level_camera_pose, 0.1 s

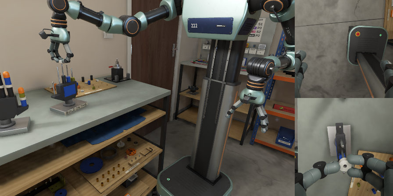R -372 151 791, -8 100 4, -89 -9 46, 10, tips 0 -14 129, 12 13 130, -12 12 130. L 434 349 676, 0 100 0, -66 0 75, 126, tips 0 75 145, 12 -74 147, -12 -74 147. Base. Camera 1226, 1 36 93, 100 -4 0
R407538448492600504411491546010t500500500i500500500m500500500 L608587419500600500434500575126t500500500i500500500m500500500 B500500500

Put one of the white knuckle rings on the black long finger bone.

R407539448492600504411491546000t500506497i500493496m500494497
